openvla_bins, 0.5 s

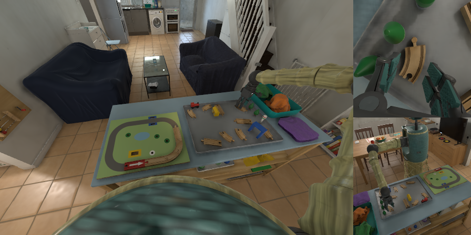R 518 -106 936, 0 68 74, -84 40 -37, 56. Base. Camera 661, 0 -68 -73

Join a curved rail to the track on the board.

128 137 138 128 129 127 128 128 128 128
